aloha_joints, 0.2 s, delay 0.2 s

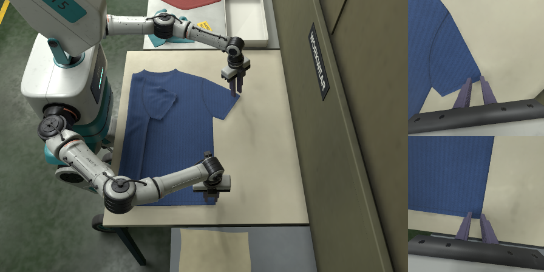R joints 95 47 -112 77 -82 73 -62, 538 -331 35, 0 1 -100, 100 1 0, 25. L joints 81 14 -84 35 86 -79 -29, 661 180 37, 9 -10 -99, 76 65 0, 26. Torso joints 340. Base. Camera 509 -831 1310, 0 52 -85, 100 0 0
[1.420, 0.237, -1.470, 0.610, 1.492, -1.372, -0.502, 0.20, 1.660, 0.814, -1.951, 1.348, -1.431, 1.275, -1.079, 0.20, 0.340, 0.000, 0.000, 0.000]

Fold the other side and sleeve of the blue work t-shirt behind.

[1.393, 0.245, -1.465, 0.620, 1.479, -1.332, -0.424, 0.20, 1.632, 0.803, -1.958, 1.338, -1.448, 1.248, -1.072, 0.20, 0.340, 0.000, 0.000, 0.000]
